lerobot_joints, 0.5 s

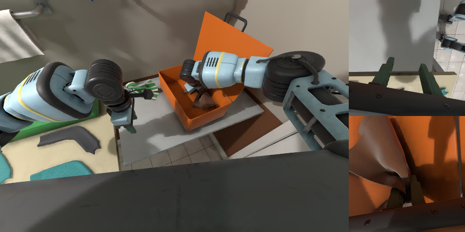R joints 112 16 -111 67 65 -83 41, 643 -210 827, 26 -48 -84, 24 -81 53, 14. L joints 99 36 -75 121 80 -101 -6, 408 127 919, 1 0 -100, -100 -2 -1, 50. Torso joints 415. Base. Head -6 57. Camera 179 -7 1308, 54 -5 -84, -10 -99 0
{"right_j1.pos": 111.8, "right_j2.pos": 15.6, "right_j3.pos": -111.2, "right_j4.pos": 67.3, "right_j5.pos": 65.1, "right_j6.pos": -83.3, "right_j7.pos": 40.9, "right_grip.pos": 13, "left_j1.pos": 99.2, "left_j2.pos": 35.8, "left_j3.pos": -75.2, "left_j4.pos": 121.0, "left_j5.pos": 80.5, "left_j6.pos": -100.9, "left_j7.pos": -6.3, "left_grip.pos": 45, "t1.pos": 415.2, "forward.pos": 0.0, "left.pos": 0.0, "turn_left.pos": 0.0, "pan.pos": -5.8, "tilt.pos": 57.2}

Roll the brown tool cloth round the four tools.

{"right_j1.pos": 112.5, "right_j2.pos": 15.0, "right_j3.pos": -110.5, "right_j4.pos": 68.7, "right_j5.pos": 65.5, "right_j6.pos": -85.0, "right_j7.pos": 42.0, "right_grip.pos": 22, "left_j1.pos": 99.2, "left_j2.pos": 35.8, "left_j3.pos": -75.2, "left_j4.pos": 121.0, "left_j5.pos": 80.5, "left_j6.pos": -100.9, "left_j7.pos": -6.3, "left_grip.pos": 45, "t1.pos": 415.2, "forward.pos": 0.0, "left.pos": 0.0, "turn_left.pos": 0.0, "pan.pos": -5.8, "tilt.pos": 57.2}
